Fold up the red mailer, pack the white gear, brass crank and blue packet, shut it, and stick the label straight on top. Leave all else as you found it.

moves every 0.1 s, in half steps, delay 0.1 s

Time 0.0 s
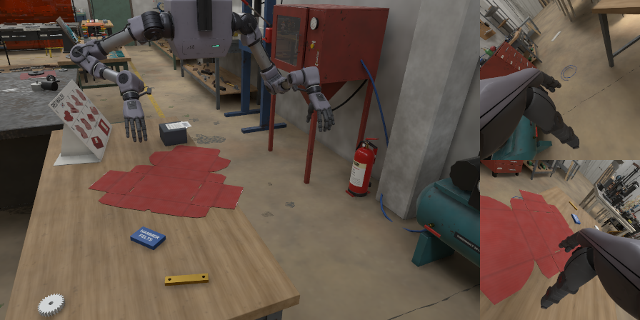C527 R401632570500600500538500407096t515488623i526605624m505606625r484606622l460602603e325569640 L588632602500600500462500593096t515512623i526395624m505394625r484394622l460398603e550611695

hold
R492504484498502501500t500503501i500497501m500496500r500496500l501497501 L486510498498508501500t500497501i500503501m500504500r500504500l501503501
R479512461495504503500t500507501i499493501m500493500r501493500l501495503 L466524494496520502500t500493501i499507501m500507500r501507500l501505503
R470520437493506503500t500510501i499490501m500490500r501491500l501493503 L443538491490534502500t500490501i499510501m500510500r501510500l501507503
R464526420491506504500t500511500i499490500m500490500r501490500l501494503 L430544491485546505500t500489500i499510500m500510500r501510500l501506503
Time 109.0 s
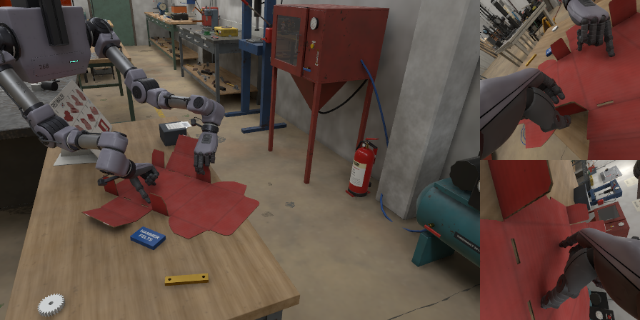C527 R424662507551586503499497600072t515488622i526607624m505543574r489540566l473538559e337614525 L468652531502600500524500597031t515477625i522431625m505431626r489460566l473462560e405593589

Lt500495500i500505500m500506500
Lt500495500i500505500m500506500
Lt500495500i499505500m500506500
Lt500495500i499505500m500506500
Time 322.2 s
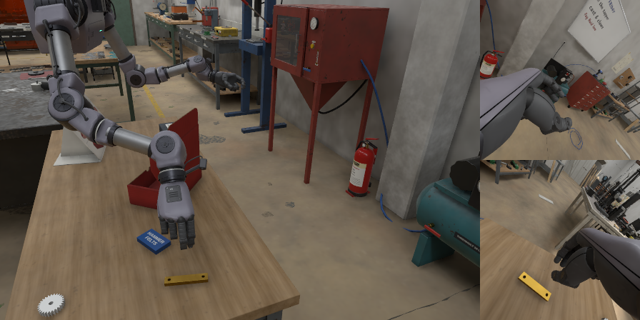C527 R472634404502600493527492404015t515532624i522562625m505562625r489540566l473537559e390576466 L499603642539526412409499459044t515483624i523424625m505424625r489460566l473462560e378596654

R499540498e500542500 L500542500e500542500
R500542500e500544500 L500542500e500544500
R500540500e500542500 L500538500e500542500
R500540500e500540500 L500538500e500542500
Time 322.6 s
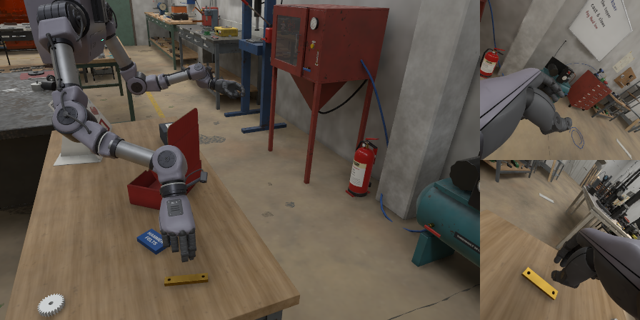C527 R472643404502600493527492404015t515532624i522562625m505562625r489540566l473537559e389585466 L499612642539526412409499459044t515483624i523424625m505424625r489460566l473462560e378605654

R500532500e498538496 L500532500e500542500
R500518500e497528493 L500520500e500532500
hold
hold
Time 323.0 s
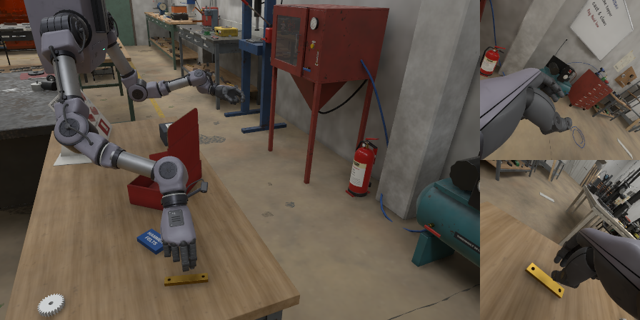C527 R472648404503600492527492404015t515532624i522562625m505562625r489540566l473537559e389591465 L498617642539526412409499459044t515483624i523424625m505424625r489460566l473462560e378611654

hold
hold
R498512501500502500500t500499500i500501500m500501500
R496522502501506502500t500496500i500505500m500504500 L500500500
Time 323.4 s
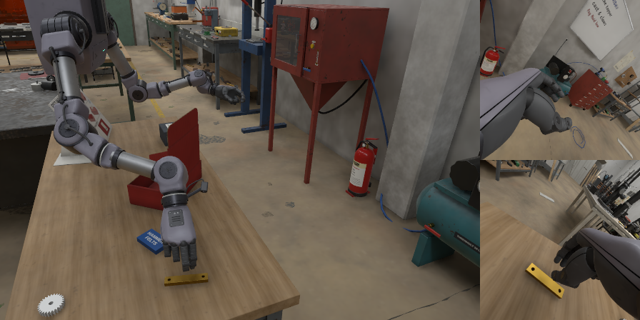C527 R472648404502600492527492404015t515532624i522562625m505562625r489540566l473537559e389591465 L499617642539526412409499459044t515483624i523424625m505424625r489460566l473462560e378611654

R496528502501508502500t500492500i501508500m500508500
R496528502500508500500t500490500i501510500m500510500
R496530500500508500500t500490500i501510500m500510500
R495528503500508500500
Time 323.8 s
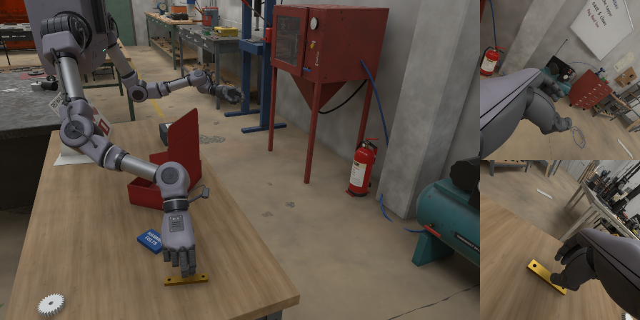C527 R471654405502600493522493403033t515523624i523571625m505571625r489540566l473537559e392593469 L499617642539526412409499459044t515483624i523424625m505424625r489460566l473462560e378611654

R496528502500508500500
R496528502500508500500
R496526500500508500500
R496524502500506500500
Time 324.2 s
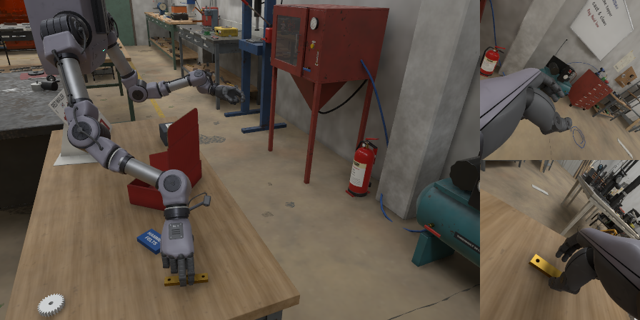C527 R470659405501600493516493402042t515518624i523576625m505576625r489540566l473537559e396594473 L499617642539526412409499459044t515483624i523424625m505424625r489460566l473462560e378611654

R496516502500504500500
hold
hold
R500502500t500503500i500498500m500499500
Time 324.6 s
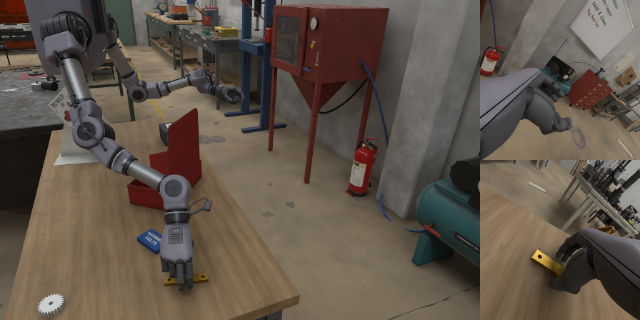C527 R470662405501600493514493401042t515518624i523576625m505576625r489540566l473537559e397594474 L499617642539526412409499459044t515483624i523424625m505424625r489460566l473462560e378611654

R500504500t500506500i500495500m500496500
R500506500
Ri500495500m500496500
R498508501t501505500i500495500m500496500
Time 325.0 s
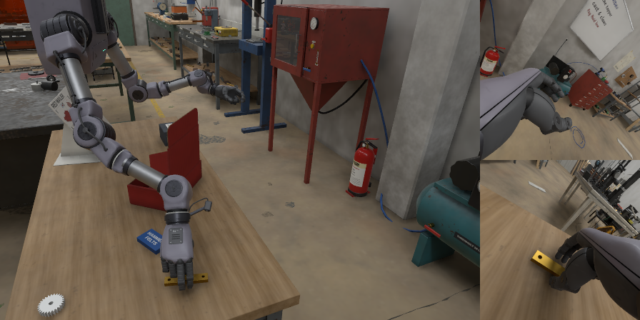C527 R470662405501600494514493401036t514520625i523571625m505572625r489540566l473537559e397594474 L499617642539526412409499459044t515483624i523424625m505424625r489460566l473462560e378611654

R498510501i500495500m500496500
Rt502506500i499495500m500496500
R496512502498500501500t502507500i499495500m500496500
Ri499495500m500496501
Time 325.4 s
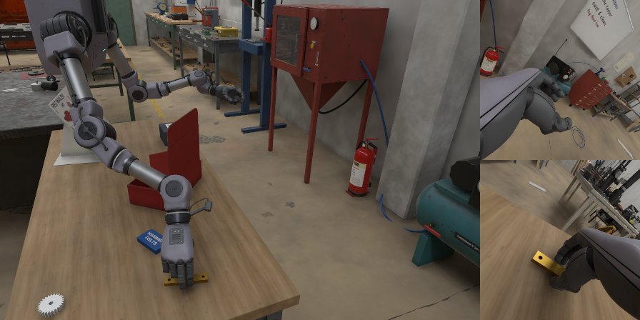C527 R470662405501600494514494401030t513520625i522564626m505566625r489540566l473537559e398594474 L499617642539526412409499459044t515483624i523424625m505424625r489460566l473462560e378611654

Rt502509500i499494500m500496501
Ri499494500m500495500
Rt503511499i500499499m500494499
Rt503512499i500501499m500494499
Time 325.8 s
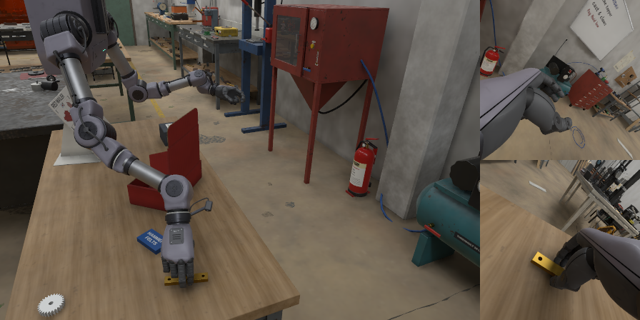C527 R470662405501600494514494401024t512521626i522559626m505560625r489540566l473537559e398594474 L499617642539526412409499459044t515483624i523424625m505424625r489460566l473462560e378611654

Rt503513499m500495500
Rm500501500
Rt503513497i500498499m500497498
Rt504526492i499491497m500491495r500500497l500500498
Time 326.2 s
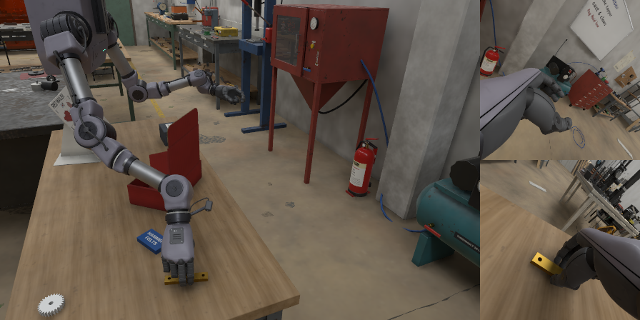C527 R470662405501600494514494401020t513524626i522560625m505559625r489540566l473537559e398594474 L499617642539526412409499459044t515483624i523424625m505424625r489460566l473462560e378611654

R495512498503500501500t505530490i499489496m500487494
R495510498508500503500t503522493i499493498m500491496r500500497l500500497
Rt503517495i500495499m500493497r500500497
Rt502514496i500497499m500494498r500500497l500500498
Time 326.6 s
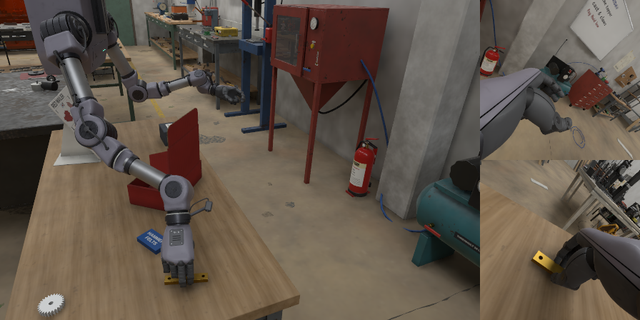C527 R470662405500600498515498401017t514527625i522559624m505558625r489540562l473538556e399593474 L499617641539526412409499459044t515483624i523424625m505424625r489460566l473462560e378611654

Rt501513497i500498499m500496498r500500497l500500498
R496508500t501511498i500498500m500496499r500501497l500500498
Rt500510498m500497499l500501498
Rt500509498r500501498l500501498
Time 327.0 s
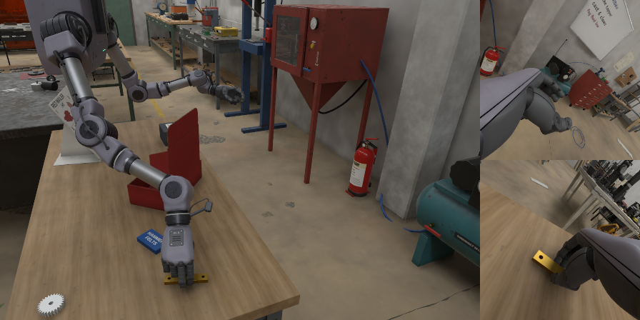C527 R470662405500600498514498401018t514526625i522560625m505559625r488541559l473538554e399593474 L499617642539526412409499459044t515483624i523424625m505424625r489460566l473462560e378611654

Rt500511498i500497499m500495498r500501499l500501499
Rt501520495i499493497m500491496r500501500l500501500
Rt503529490i499488495m500486493l500501500
Rt503531489i499488495m500486493r500501499l500501499
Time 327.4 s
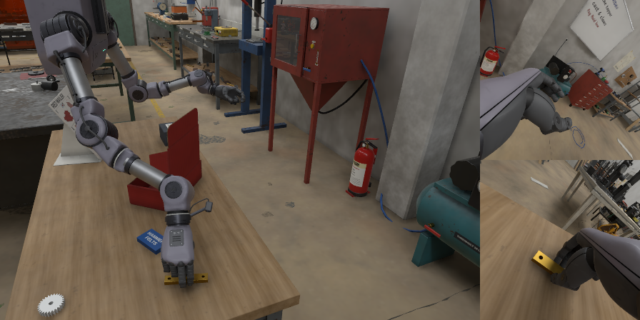C527 R470662405500600498514498401017t513527625i522559625m505558625r488542558l473539553e399593474 L499617642539526412409499459044t515483624i523424625m505424625r489460566l473462560e378611654

R494506501l500501498
R496500500
R496494500m500486493r500500499
R497488499i499488495
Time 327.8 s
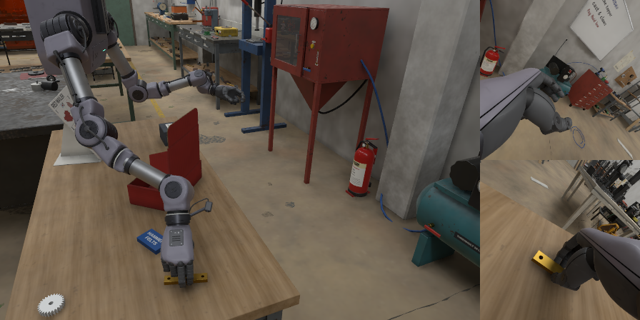C527 R470662405500600498514498401016t513527624i522559624m505558625r488543557l472540551e399593473 L499617642539526412409499459044t515483624i523424625m505424625r489460566l473462560e378611654

R500482500
R502474499
R500464500
R502460499
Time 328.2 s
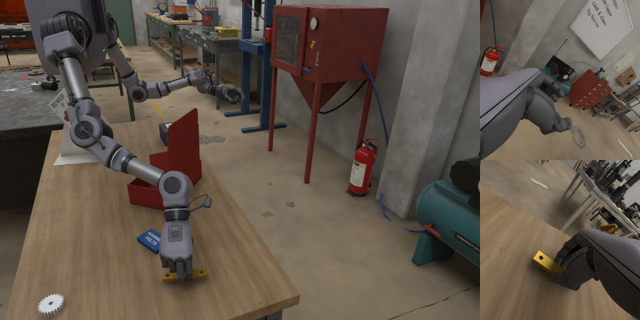C527 R470657405500600497514498401016t513527624i521559624m505558625r488543556l472540551e396593471 L499617642539526412409499459044t515483624i523424625m505424625r489460566l473462560e378611654

R501462497
R502476499
hold
R500498500
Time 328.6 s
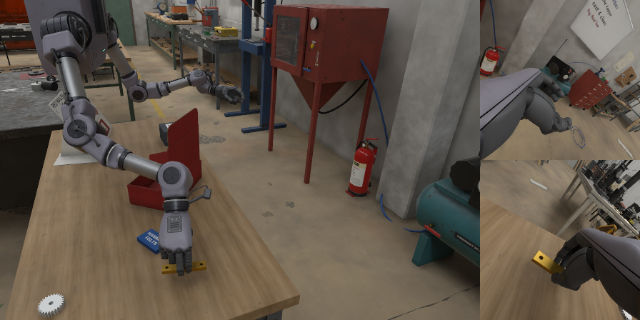C527 R470652405500600497514497401016t513527624i521559624m505558625r488543556l472540551e393591468 L499617642539526412409499459044t515483624i523424625m505424625r489460566l473462560e378611654

R500498500
hold
hold
R500490500e500490500 L500492500e500492500
R500476500e500476500 L500478500e500478500
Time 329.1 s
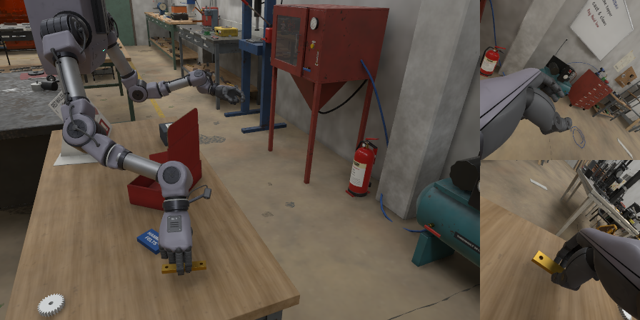C527 R470652405500600498514498401016t513527624i521559624m505558625r488543556l472540551e393591468 L499617642539526412409499459044t515483624i523424625m505424625r489460566l473462560e378610654

R502460499e499462498 L500460500e500462500
R502448499e497454495 L502448499e500456500
R500444500e497452493 L502446499e500456500
R499448498e497454495 L499450498e500456500
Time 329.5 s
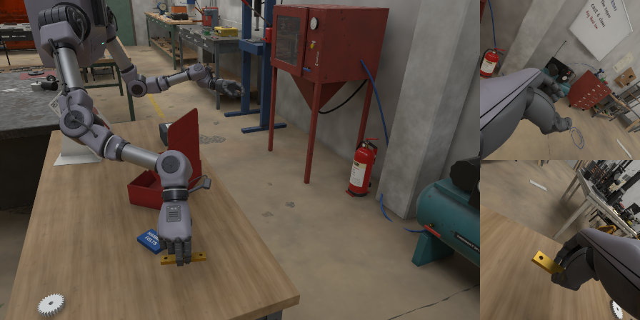C527 R470642405500600497514498401016t513527624i521559624m505558625r488543556l472540551e393582467 L499607642539526412409499459044t515483624i523424625m505424625r489460566l473462560e378602654

R500456500e500456500 L499458498e500458500
R500458500e501458502 L500460500e500458500
R500456500e500456500 L500458500e500456500
R502456499e500456500 L500458500e500456500
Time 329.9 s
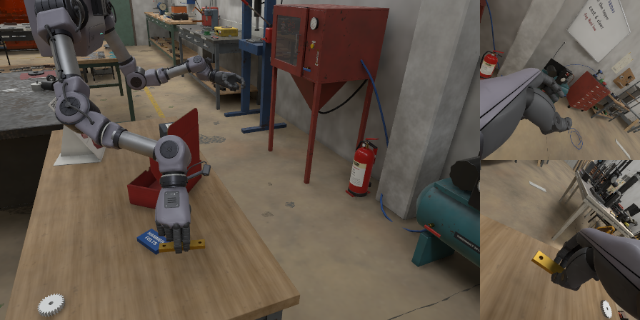C527 R470633405500600498514498401016t513527624i521559624m505558625r488543556l472540551e392573467 L499598642539526412409499459044t515483624i523424625m505424625r489460566l473462560e378593654

R500460500e504458503 L500462500e500456500
R500474500e505464506 L500476500e500462500
L500488500
hold
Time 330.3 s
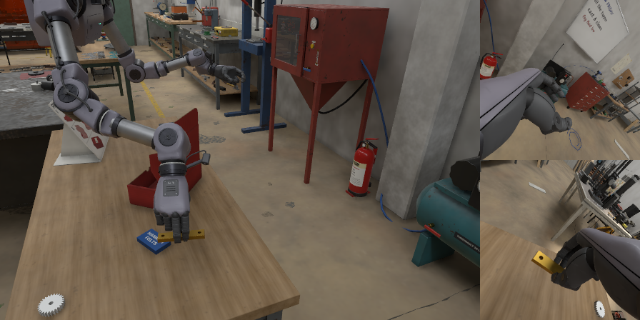C527 R470627405500600498514498401016t513527624i521559624m505558625r488543556l472540551e393566468 L499592642539526412409499459044t515483624i523424625m505424625r489460566l473462560e378586654

hold
hold
hold
R483510517502492508500
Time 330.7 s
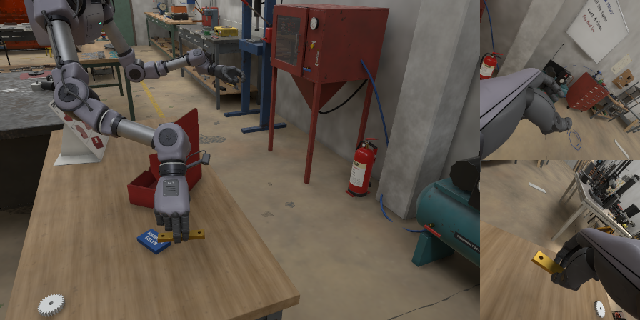C527 R470627405500600498514498401016t513527624i521559624m505558625r488543556l472540551e393566468 L498592642539526412409499459044t515483624i523424625m505424625r489460566l473462560e378586654

R463526533501484517500
R443538549504476527500
R435542555505468533500
R431540559507466534500
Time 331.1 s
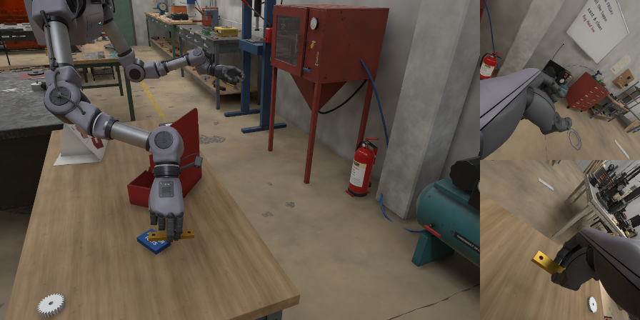C527 R459634414483598498530504405016t513527624i521559624m505558625r488543556l472540551e383570468 L498592642539526412409499459044t515483624i523424625m505424625r489460566l473462560e378586654

R426538559507468534500
R419534562509468533500
R417532563511468532500
R415528560511470532500
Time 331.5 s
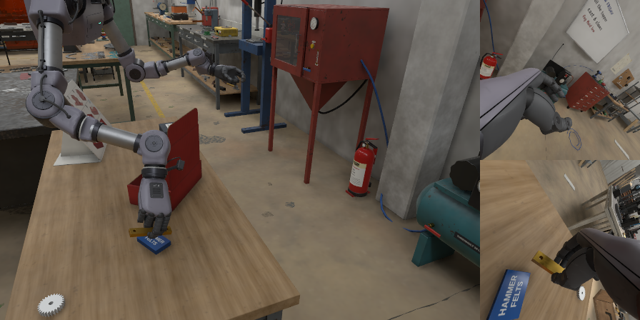C527 R442642427461592497549518415016t513527624i521559624m505558625r488543556l472540551e370572467 L498592642539526412409499459044t515483624i523424625m505424625r489460566l473462560e378586654

R415526560513474532500
R414524562514476531500
R415522564518476529500
R416520566519478526500
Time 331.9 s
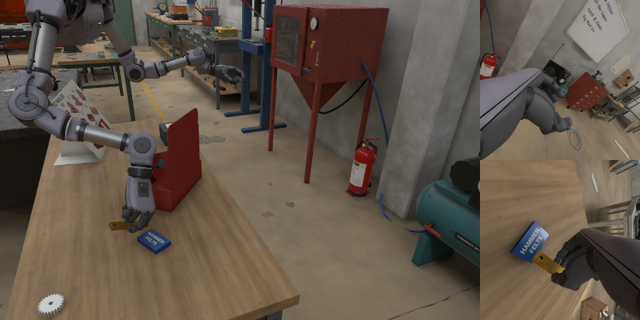C527 R424646440443582496558537427016t513527624i522559624m505558625r488543556l472540551e359572467 L498592642539526412409499459044t515483624i523424625m505424625r489460566l473462560e378586654

R415518569521480526500
R418516570522484523500
R420514573523486520500
R422510574525488519500t503529490i499487495m500485492
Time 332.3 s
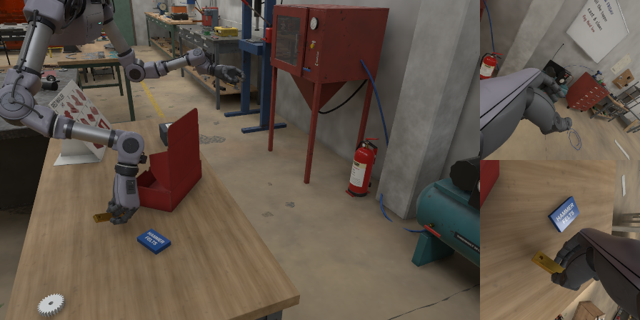C527 R406650455431572500559556442016t513527624i522559624m505558625r488543556l472540551e348571469 L499592642539526412409499459044t515483624i523424625m505424625r489460566l473462560e378586654

R423506576525488519500
R426502581527488516500
R432500585528490513500
R442494589531488510500
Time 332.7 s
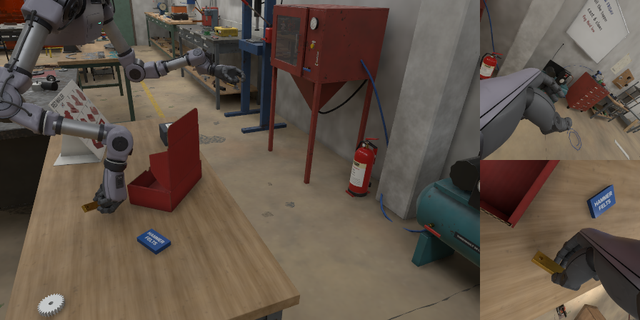C527 R391650472423564506557572459016t512527624i521559624m505558625r488543556l472540551e338571473 L498592642539526412409499459044t515483624i523424625m505424625r489460566l473462560e378586654

R458488593533486504500
R479482596535484495500
R500478595536484483500
R528472588535482470500
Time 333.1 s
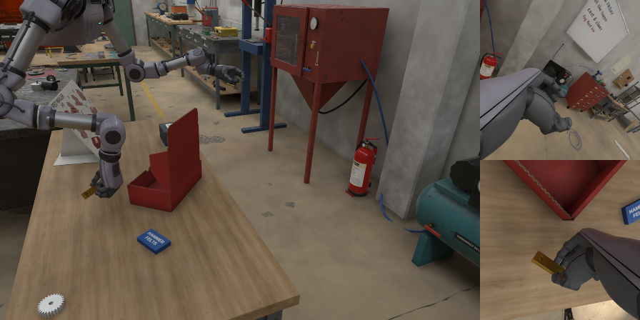C527 R386647492425565512563576484016t512527624i521559624m505558625r488543556l472540551e330571478 L498592642539526412409499459044t515483624i523424625m505424625r489460566l473462560e378586654

R552468577530482460500
R572466563523484454500
R582466552516486450500
R592470536509486445500
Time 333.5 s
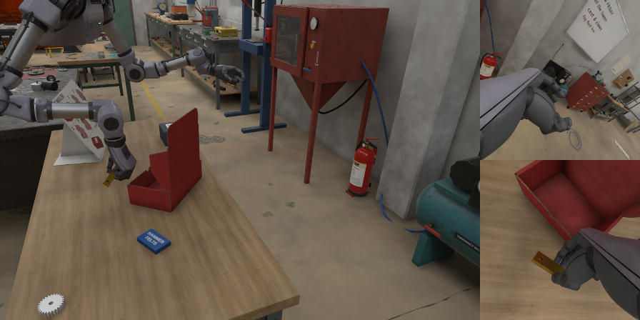C527 R399641506446583515584554504016t512527624i521558624m505558625r488543556l472540551e326571481 L498592642539526412409499459044t515483624i523424625m505424625r489460566l473462560e378586654

R595474524505486440500
R592484508498484439500
R587492497488480437500
R575502489483482446500
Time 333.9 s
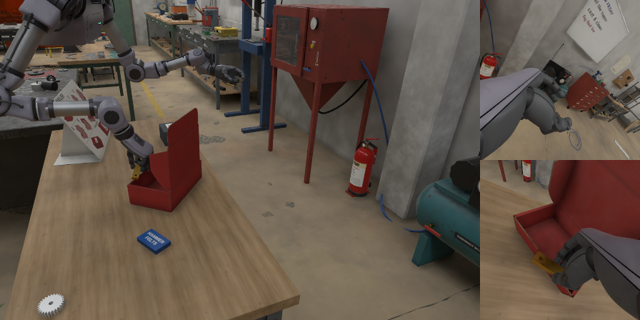C527 R420638508484598509598515516016t512527624i521558624m505558625r488543556l472540551e325573486 L499592642539526412409499459044t515483624i523424625m505424625r489460566l473462560e378586654

R558508488485486458500
R535506490491492476500
R515502495
R504500498
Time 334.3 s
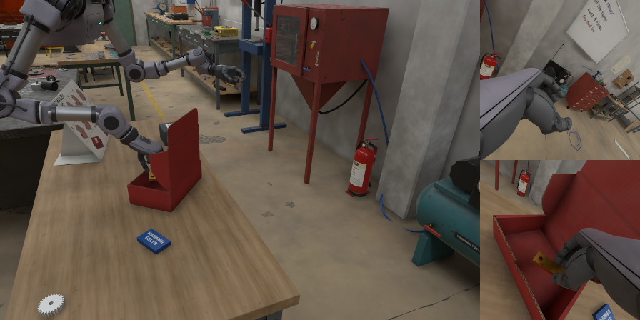C527 R428639506502600501598498522016t512527624i521558624m505558625r488543556l472540551e325575490 L498592642539526412409499459044t515483624i523424625m505424625r489460566l473462560e378586654

Rt505529490
hold
hold
R499518498
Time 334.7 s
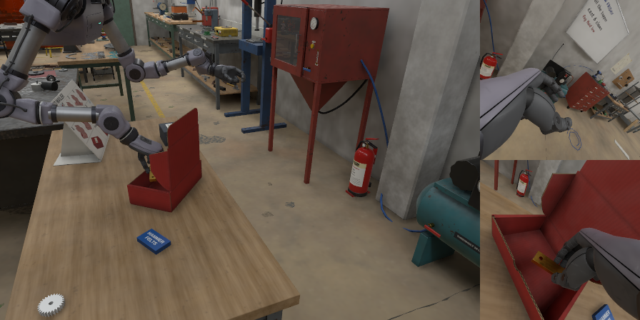C527 R428639506502600501598497522016t512527624i521558624m505558625r488543556l472540551e325575490 L498592642539526412409499459044t515483624i523424625m505424625r489460566l473462560e378586654

R496538497500502500500
R496556497
R497564499
R500566500
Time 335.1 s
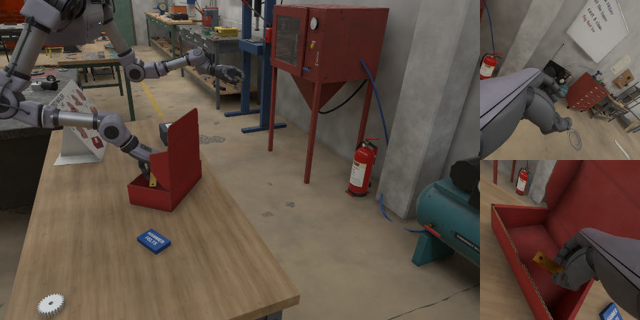C527 R428650505502600501598498521016t512527624i521558624m505558625r488543556l472540551e326578495 L498592642539526412409499459044t515483624i523424625m505424625r489460566l473462560e378586654

R500564500
R500550500
R500536500
R500518500
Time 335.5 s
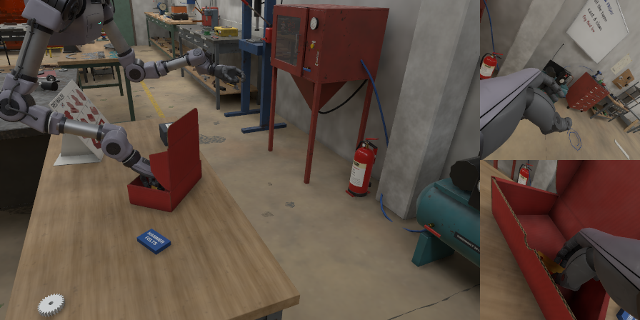C527 R428661505502600501598497521016t512527624i521558624m505558625r488543556l472540551e329581499 L498592642539526412409499459044t515483624i523424625m505424625r489460566l473462560e378586654

hold
hold
hold
Rt502515497i500493498m500492497
Rt500499500i500499500m500499500
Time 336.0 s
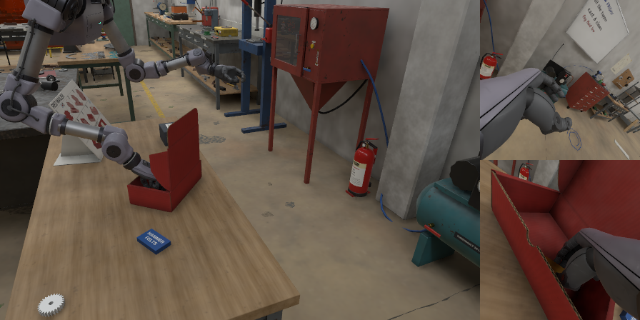C527 R428662505502600501598497521016t512527625i521559624m505558625r488543556l472540551e329581499 L499592642539526412409499459044t515483624i523424625m505424625r489460566l473462560e378586654

Ri500501500m500501500
hold
Rt500501500i500501500m500501500
Rt500500499i500501500m500501500
Rt500496500i500505500m500505500
Rt502494499i501509500m500512499r500498505l500499504
